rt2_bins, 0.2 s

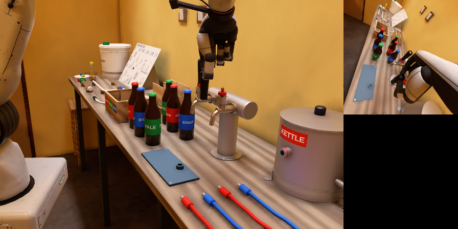R 605 153 288, 0 -1 -100, 10 99 -1, 10, tips 24 43 154, 25 86 156, 9 63 90, -14 60 80, -31 59 73. Base. Camera 449 -704 467, 7 95 -31, 100 -6 1

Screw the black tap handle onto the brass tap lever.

0 146 137 147 129 128 149 255 128 128 128 128 128 128 128 128 128 128 128 128 128 128 128 128 128 128
